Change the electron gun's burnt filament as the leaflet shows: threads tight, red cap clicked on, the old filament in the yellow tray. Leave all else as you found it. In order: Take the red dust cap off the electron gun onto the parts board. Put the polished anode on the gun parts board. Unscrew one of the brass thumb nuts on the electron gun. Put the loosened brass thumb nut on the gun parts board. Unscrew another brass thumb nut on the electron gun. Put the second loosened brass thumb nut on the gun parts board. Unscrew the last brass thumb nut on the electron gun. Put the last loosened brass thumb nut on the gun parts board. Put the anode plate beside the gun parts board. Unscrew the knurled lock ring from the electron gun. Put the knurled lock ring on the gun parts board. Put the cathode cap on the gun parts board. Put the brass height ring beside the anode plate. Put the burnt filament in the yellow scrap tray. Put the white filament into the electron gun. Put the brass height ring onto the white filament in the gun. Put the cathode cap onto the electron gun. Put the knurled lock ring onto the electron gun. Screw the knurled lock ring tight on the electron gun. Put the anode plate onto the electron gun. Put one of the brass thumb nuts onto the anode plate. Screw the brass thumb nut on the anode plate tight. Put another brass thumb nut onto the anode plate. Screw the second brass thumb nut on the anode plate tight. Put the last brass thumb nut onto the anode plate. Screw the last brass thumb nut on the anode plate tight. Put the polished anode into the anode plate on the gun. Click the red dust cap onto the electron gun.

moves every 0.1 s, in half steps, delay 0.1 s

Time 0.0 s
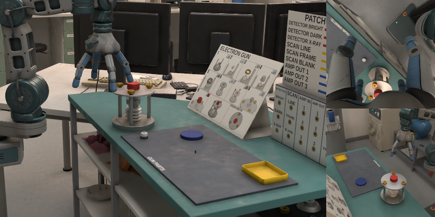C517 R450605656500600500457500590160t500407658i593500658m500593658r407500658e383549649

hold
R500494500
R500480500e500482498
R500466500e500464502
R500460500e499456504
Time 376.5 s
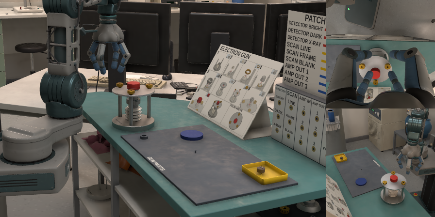C517 R450604706500600500534500594070t500456657i545500657m500545658r455500657e423541639

hold
hold
hold
hold
hold
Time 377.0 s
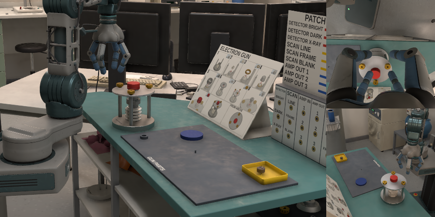C517 R450604706500600500534500594070t500456657i545500657m500545658r455500657e423541639

done
